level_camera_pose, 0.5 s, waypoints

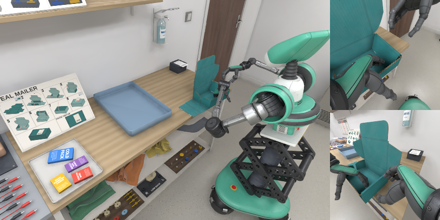R 530 747 1404, -38 75 -54, -90 -16 41, 58, tips 15 10 124, 21 83 125, 4 84 125, -12 84 122, -28 93 108. L 485 828 1266, 51 86 8, 39 -15 -91, 96, tips 15 12 123, 21 -104 124, 4 -107 125, -10 -109 121, -28 -104 102. Base. Camera 1643, 3 61 79, 100 -5 0
R633687601462575446410484541058t500500500i500500500m500500500r500500500l500500500 L621707567551586508539485409096t500500500i500500500m500500500r500500500l500500500 B500500500

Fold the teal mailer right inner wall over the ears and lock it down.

R630686597473589463407466488039t500511500i500490500m500488500r500489500l500488502 L621709566552585505539481410096i500507502r490510503
